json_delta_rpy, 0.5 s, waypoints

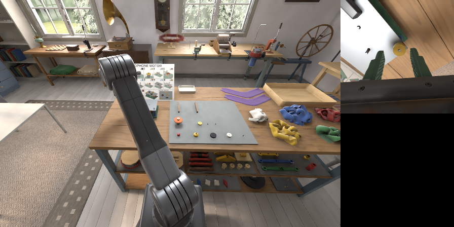R 640 340 131, 0 -1 -100, -83 55 0, 44. Base. Head 3 41. Camera -84 6 679, 75 3 -66, 5 -100 0

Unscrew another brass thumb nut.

{"arm": {"position": {"x": 1.2, "y": 9.5, "z": -0.3}, "rotation": {"roll": 0.0, "pitch": 0.0, "yaw": -2.6}}, "base": {"forward": 0.0, "left": -0.1, "turn_left": 0.0}, "head": {"pan": -0.1, "tilt": 0.0}}
